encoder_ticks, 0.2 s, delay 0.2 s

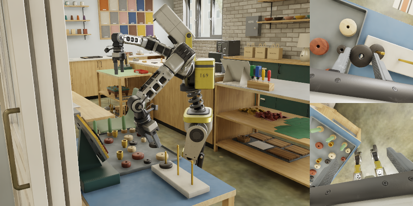R joints 113 13 -93 75 -68 98 -117, 465 -23 1183, 0 0 -100, 0 -100 0, 110. L joints 27 114 -75 91 125 -71 13, 129 563 943, -28 -31 -91, -73 68 0, 49. Torso joints 473. Base. Camera -126 1788 1417, 19 -95 -23, -98 -19 -3
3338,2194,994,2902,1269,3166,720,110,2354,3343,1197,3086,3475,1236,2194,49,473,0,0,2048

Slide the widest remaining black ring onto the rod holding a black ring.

3338,2194,993,2902,1269,3165,720,110,2374,3378,1093,3049,3504,1260,2066,44,473,0,0,2048
